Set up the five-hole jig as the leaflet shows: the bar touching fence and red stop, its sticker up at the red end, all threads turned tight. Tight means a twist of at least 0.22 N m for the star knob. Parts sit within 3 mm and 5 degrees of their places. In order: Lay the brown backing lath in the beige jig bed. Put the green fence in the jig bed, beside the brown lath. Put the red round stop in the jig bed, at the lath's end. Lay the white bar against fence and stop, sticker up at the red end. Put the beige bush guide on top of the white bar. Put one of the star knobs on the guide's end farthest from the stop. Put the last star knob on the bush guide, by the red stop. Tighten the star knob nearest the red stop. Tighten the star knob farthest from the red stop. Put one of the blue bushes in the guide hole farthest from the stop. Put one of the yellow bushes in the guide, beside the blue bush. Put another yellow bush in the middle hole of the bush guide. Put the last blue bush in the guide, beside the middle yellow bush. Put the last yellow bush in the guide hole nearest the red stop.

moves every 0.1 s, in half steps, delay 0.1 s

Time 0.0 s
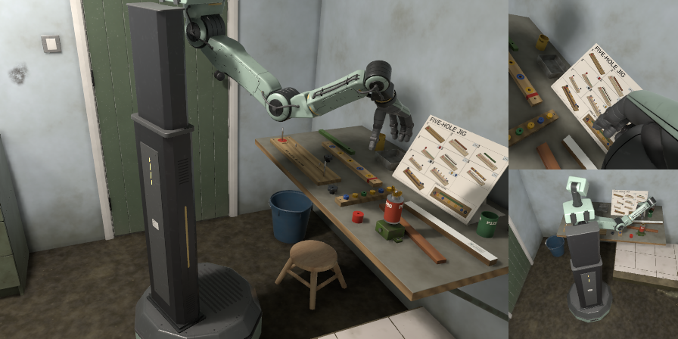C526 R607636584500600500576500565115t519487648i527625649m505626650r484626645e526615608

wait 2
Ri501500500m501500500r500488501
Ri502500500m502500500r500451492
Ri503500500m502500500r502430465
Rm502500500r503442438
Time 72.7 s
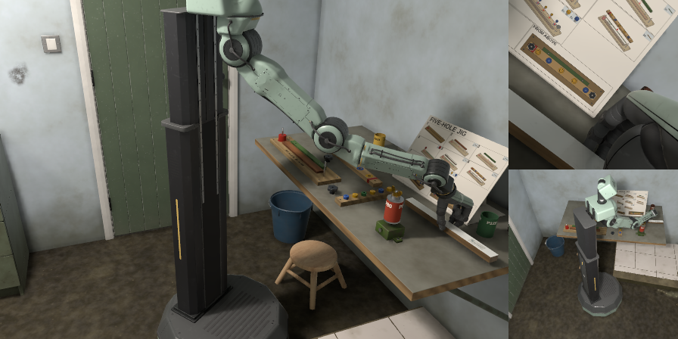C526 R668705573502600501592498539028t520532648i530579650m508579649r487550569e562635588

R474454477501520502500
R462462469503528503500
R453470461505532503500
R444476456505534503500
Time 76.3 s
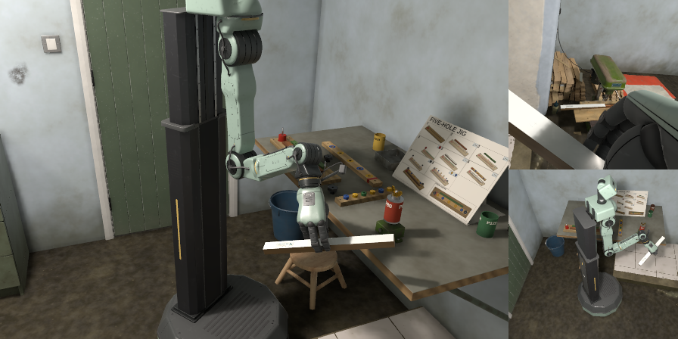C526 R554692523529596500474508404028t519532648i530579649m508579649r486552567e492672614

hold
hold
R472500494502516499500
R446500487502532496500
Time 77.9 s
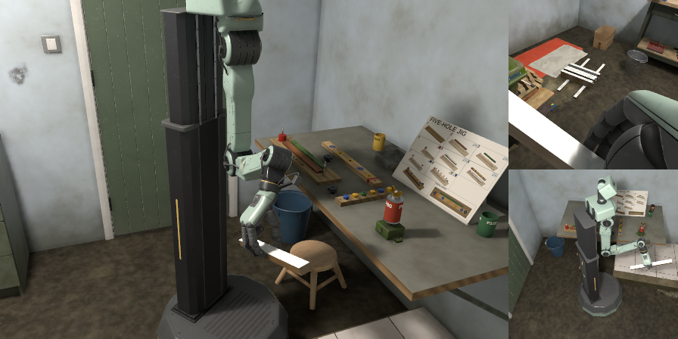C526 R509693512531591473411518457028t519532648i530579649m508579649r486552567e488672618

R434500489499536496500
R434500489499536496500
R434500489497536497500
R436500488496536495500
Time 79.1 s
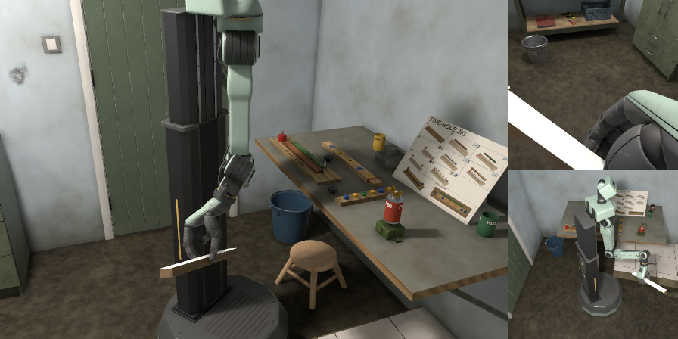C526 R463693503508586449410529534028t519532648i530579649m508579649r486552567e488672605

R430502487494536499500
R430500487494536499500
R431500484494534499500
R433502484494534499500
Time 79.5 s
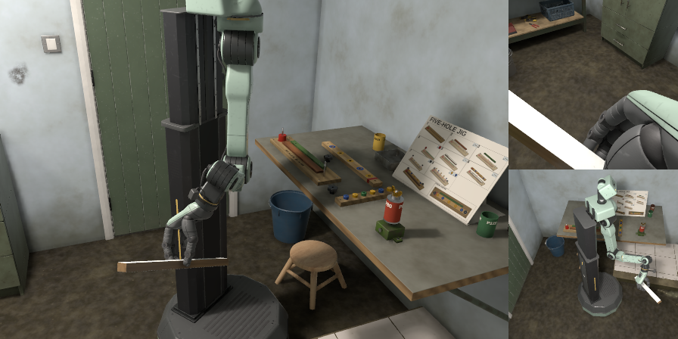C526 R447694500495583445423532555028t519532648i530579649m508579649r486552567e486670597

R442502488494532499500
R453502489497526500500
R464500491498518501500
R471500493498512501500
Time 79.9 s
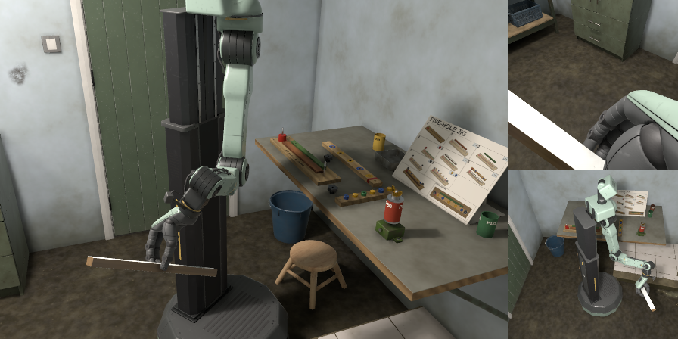C526 R435695497484582445435534568028t519532648i530579649m508579649r486552567e483668589

R485500497498506501500
hold
hold
hold
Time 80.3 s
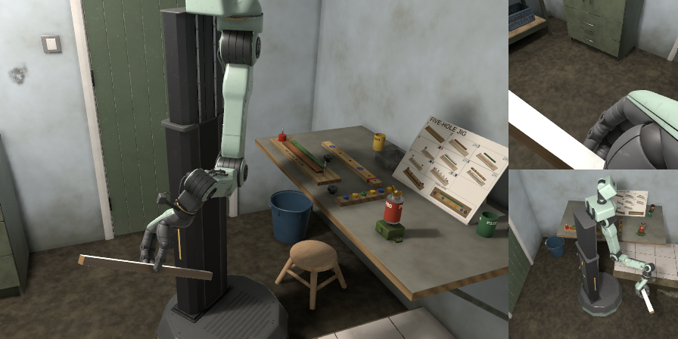C526 R433695497482582445437534570028t519532648i530579649m508579649r486552567e483668588

hold
R500498500
R500492500e499492498
R500478500e499480498
R500466500t502531490m500483493e499466498
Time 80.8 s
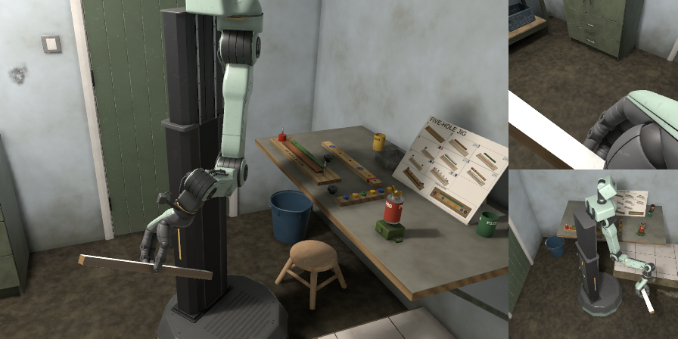C526 R433694497482582445437534570028t519532648i530579649m508579649r486552567e483666588

R501456502e499460498
R500446503e499458496
R498450501e499458496
R500458500e499458498
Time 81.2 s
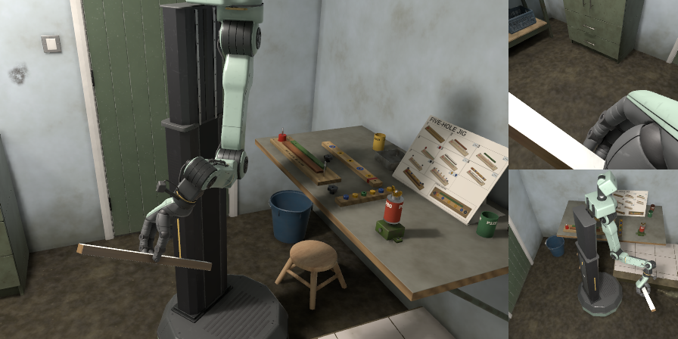C526 R433685497482582445437534570028t519532648i530578649m509579649r486552567e482659588

R500462500e500458500
R501458502e500458500
R501458502e500458500
R501458502e499458498
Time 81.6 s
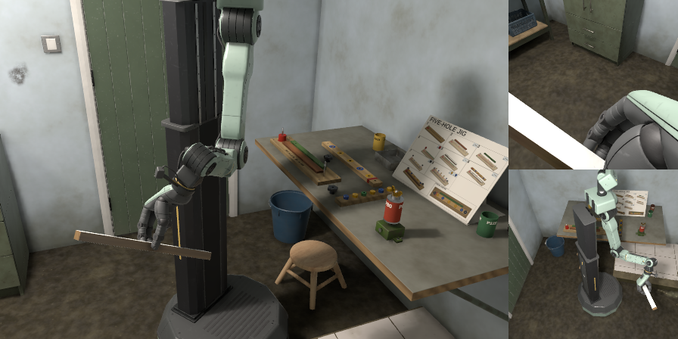C526 R433674497482582445437534570028t519532648i530578649m509579649r486552567e482648588

R500458500e499458498
R500456500e499458498
R500458500e499458498
R500464500e501460502
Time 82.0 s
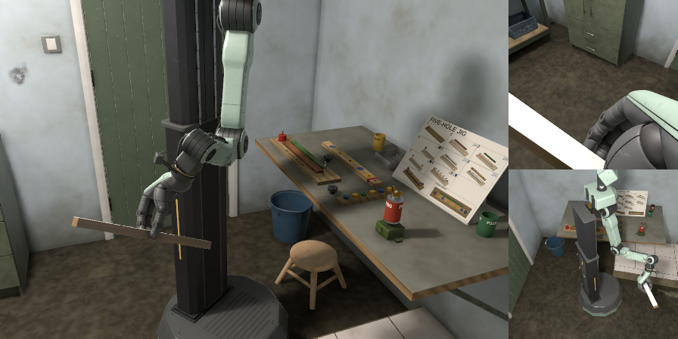C526 R433666497482582445437534570028t519532648i530578649m509579649r486552567e482641588

R501476502e500466503
hold
hold
hold
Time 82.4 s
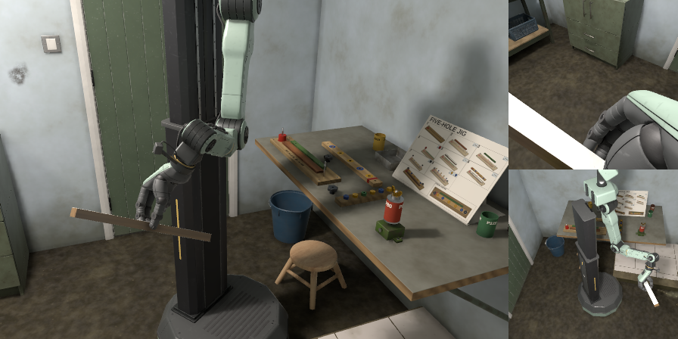C526 R433661497482582445437534570028t519532648i530578649m509579649r486552567e483634588

hold
hold
R498498501
B500500495
B500500487
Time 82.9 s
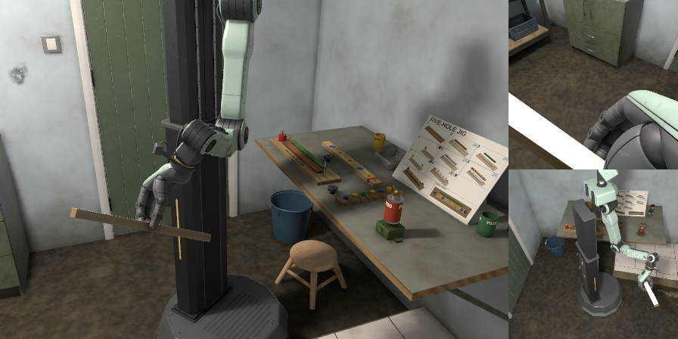C526 R433661497482581445437534570028t519532648i530578649m509579649r486552567e482634588

B500500479
B500500471
B500500463
R498498501 B500500456
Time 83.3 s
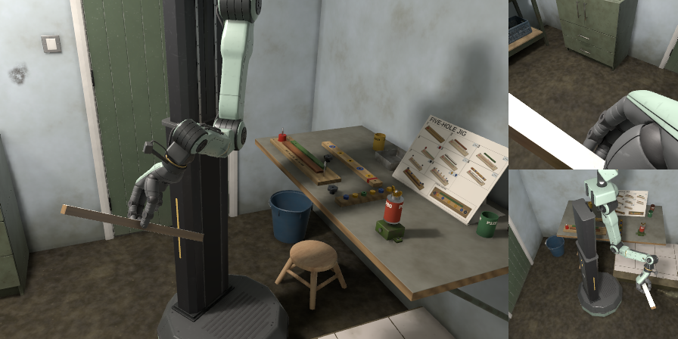C526 R425661499479581446441534574028t519532648i530578649m509579649r486552567e480634588

Rt504531490i499486496 B500500451
R498498501500502500500 B500500446
B500500442
B500500439
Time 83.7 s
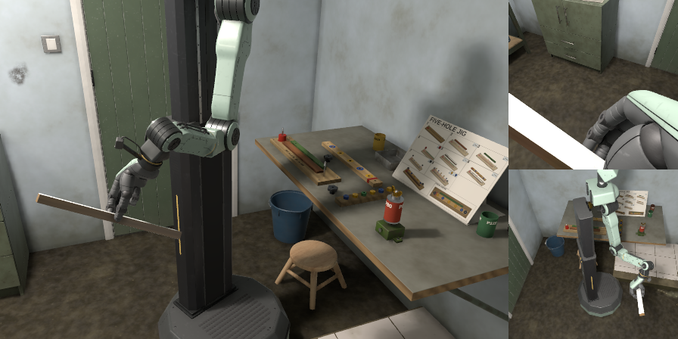C526 R406661508471582450453534582028t519532648i531578650m509579649r486552567e474634587

B500500436
B500500434
B500500434
B500500435
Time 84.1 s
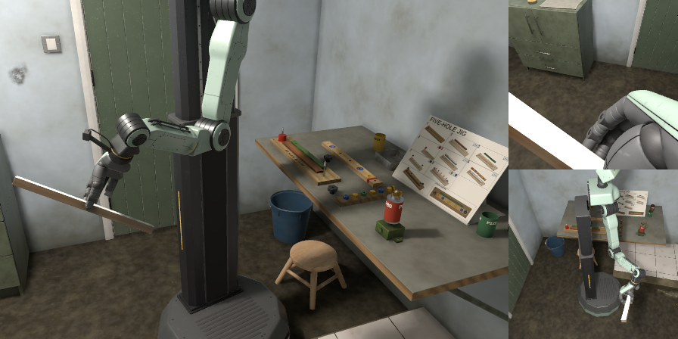C526 R381661525461582458473534590028t519532648i531578650m509579649r486552567e464634588

B500500437
B500500441
B500500445
B500500449
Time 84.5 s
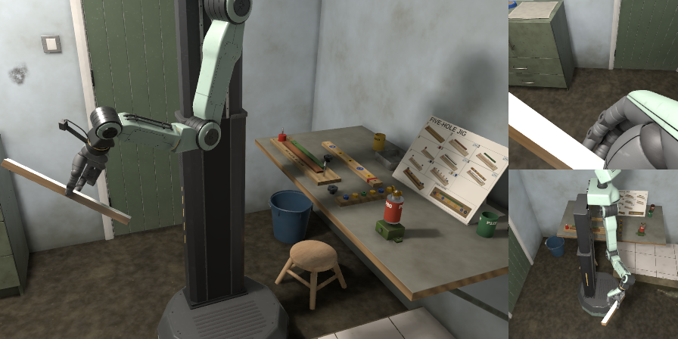C526 R365661542454582465488534593028t519532648i531578650m509579649r486552567e458634589

B500500455
B500500461
R502498499 B500500469
B500500476
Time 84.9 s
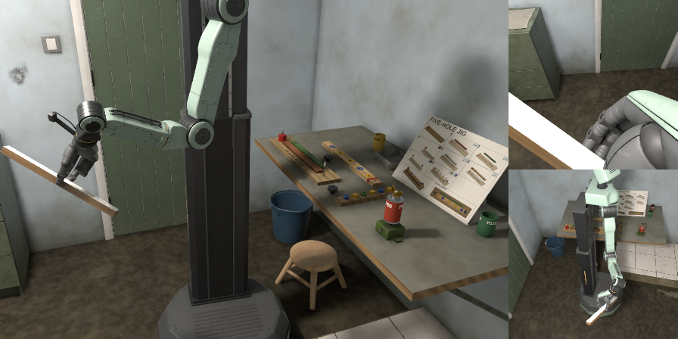C526 R353661560449582472503534594028t519532648i531578650m509579649r486552567e452634592

B500500484
R502498499
B498500499
B494500501
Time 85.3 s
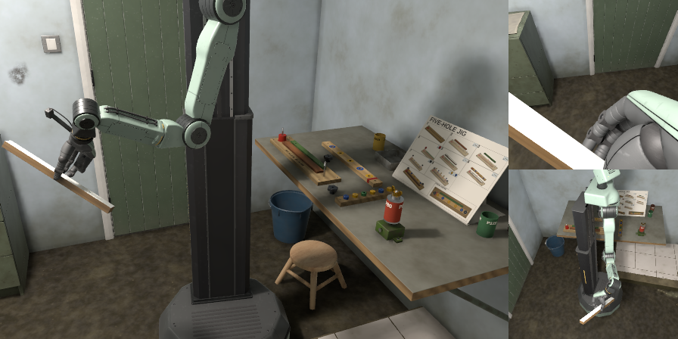C526 R351661564448582474507534594028t519532648i531578650m509579649r486552567e450634593

B488500501
B483500501
B477500500
B472500500
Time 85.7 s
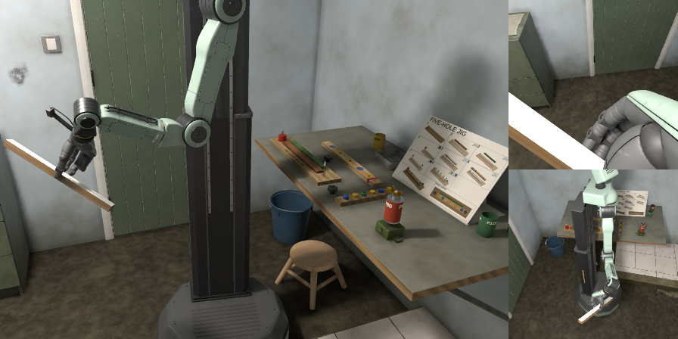C526 R350661568448582475506533594028t519532648i531578650m509579649r486552567e450634597

B467500500
B463500501
B458500501
B454500501
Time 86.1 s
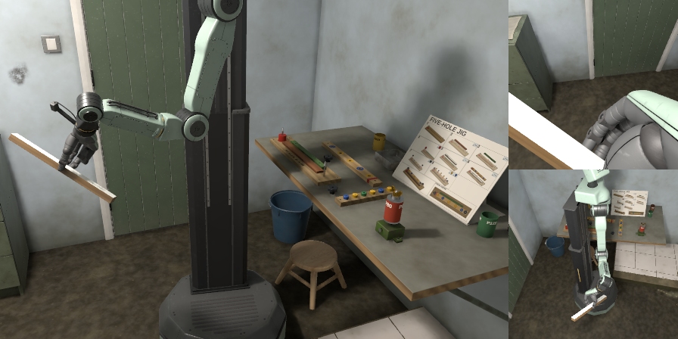C526 R347661584448582474506534594028t519532648i531578650m509579649r486552567e446634616

B450500501
B447500501
B444500501
B441500501
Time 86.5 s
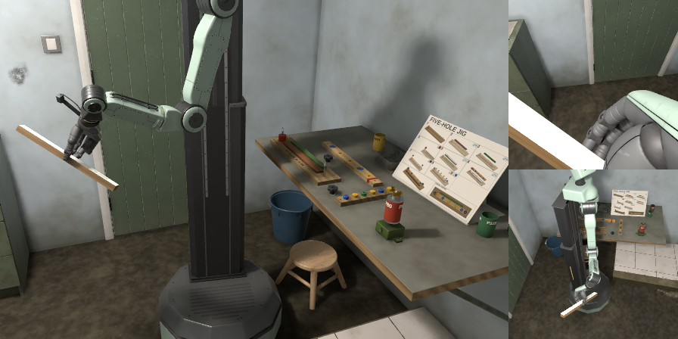C526 R343661603448582474506534594028t519532648i531578650m509579649r486552567e443634632

B439500501
Rt505531490m498483492 B438500501
B436500501
B435500501
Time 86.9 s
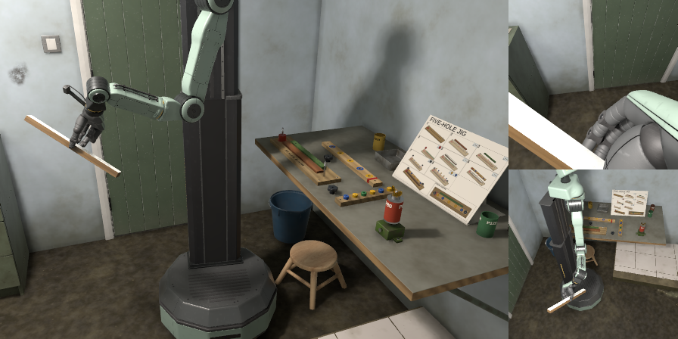C526 R338661633448582474506534594028t520531649i531578650m508578649r486552567e437634666

B435500501
B435500501
B436500501
B437500501
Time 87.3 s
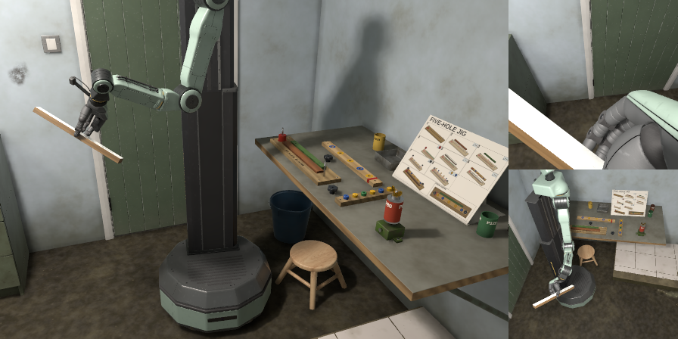C526 R333661657448582474506534594028t521531649i531579650m507578649r486552567e433634687

Rt502531490m500484494 B439500501
B441500501
B444500501
R502500499 B446500501
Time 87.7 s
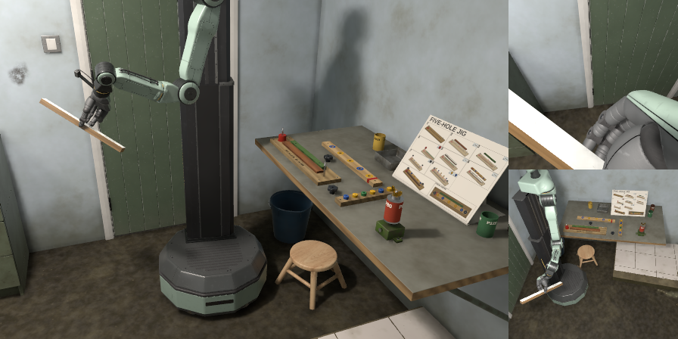C526 R328661687448582474505534594028t520531649i531579650m508578649r486552567e426634720

B450500501
B454500501
B457500501
B461500501
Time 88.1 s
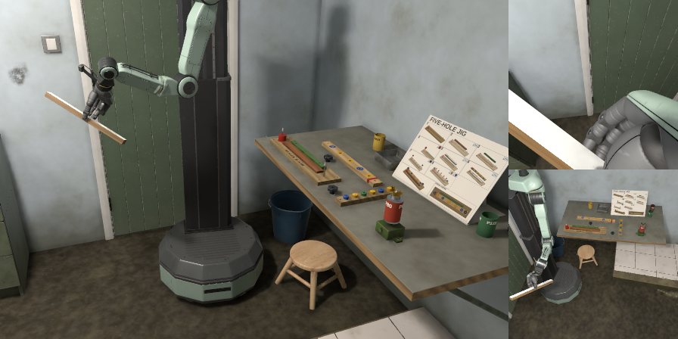C526 R324661708449582473505534594028t520531649i531579650m508578649r486552567e422634740

B467500501
B472500500
B477500500
B482500500
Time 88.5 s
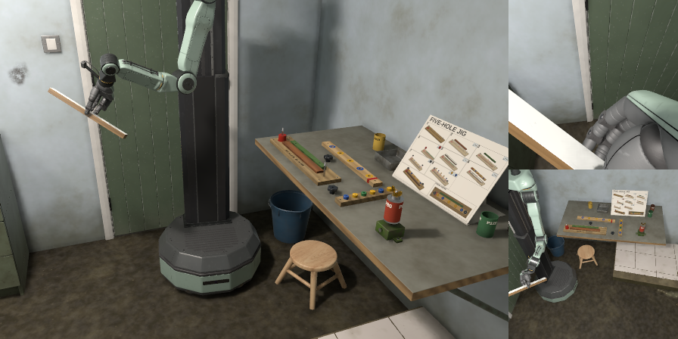C526 R321661722449582473505534594028t520531649i531579650m508578649r486552567e420634753

B487500500
B493500500
hold
B500500503
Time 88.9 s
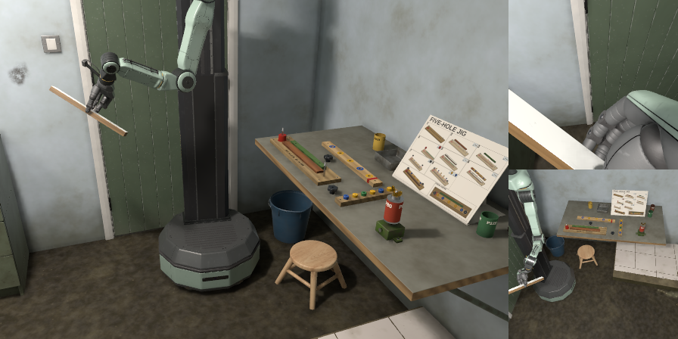C526 R320661726449582473505534594028t520531649i531579650m508578649r486552567e419634757

B500500506
B500500510
B500500514
B500500518
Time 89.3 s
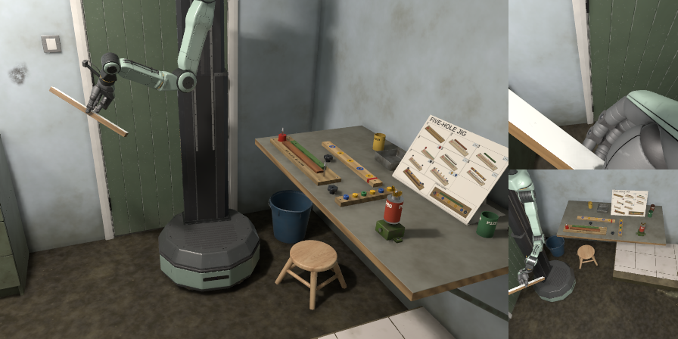C526 R321661723449582472503534594028t520531649i531579650m508578649r486552567e420634756

B500500521
R503498497500498500500 B500500525
R502498499t501531490i498485495m499484493 B500500528
B500500531
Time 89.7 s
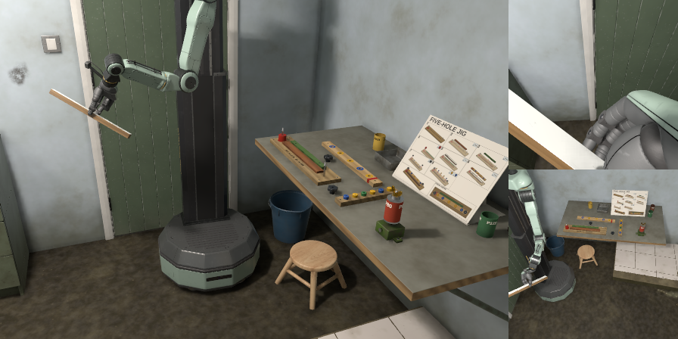C526 R327661715452582468495534594028t520531649i531578650m508578649r486552567e423634755

B500500534
B500500538
R502498499 B500500541
B500500544
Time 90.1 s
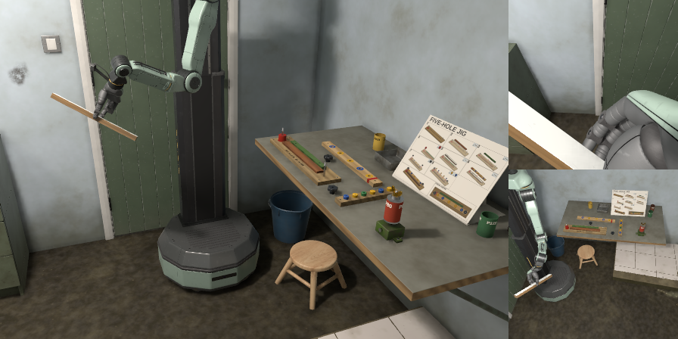C526 R336661703455582463485534593028t520531649i531578649m508578649r486552567e428634753

B500500547
B500500550
B500500552
B500500555
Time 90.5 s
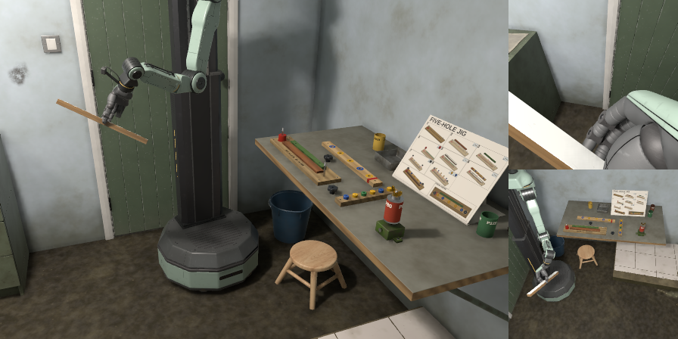C526 R350661689461582457472534590028t520531649i531578649m508578649r486552567e434634752

B500500557
B500500559
B500500561
B500500562
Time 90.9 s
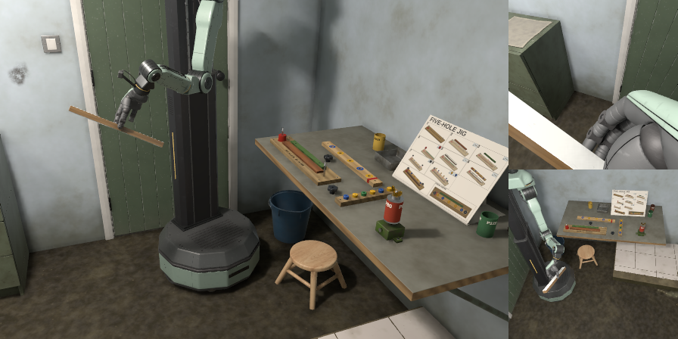C526 R368661676468582452458534584028t520531649i531578649m508578649r486552567e440634751

B500500564
R503500500 B500500566
B500500567
B500500568
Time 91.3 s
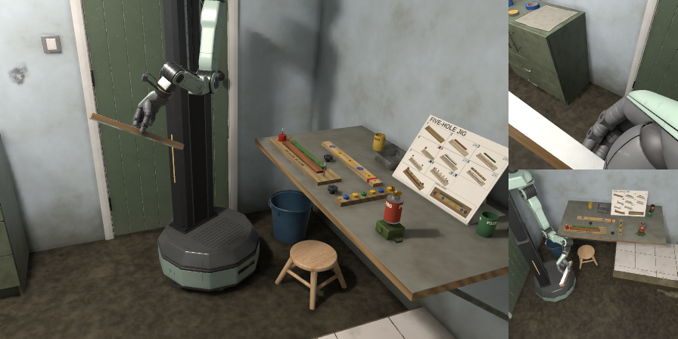C526 R392661664479582446442534574028t520531649i531578649m508578649r486552567e448634752

B500500569
B500500570
B500500571
B500500571
